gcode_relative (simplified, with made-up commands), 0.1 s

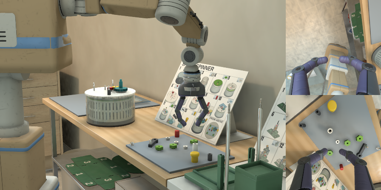R 94 -621 107, 0 0 -100, -1 100 0, 30, tips 0 -23 146, 0 23 147. L 480 176 252, -2 1 -100, 32 -95 -2, 26, tips 0 22 130, 0 -21 130. Base. Camera -1320 -586 500, 97 9 -21, 9 -100 -1

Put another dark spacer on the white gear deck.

T1 G91 G1 X-25.2 Y-13.9 Z-6.5 A-0.1 B0.0 C-5.1 S30.1
T2 G91 G1 X0.0 Y0.0 Z0.0 A0.0 B0.0 C0.0 S27.0
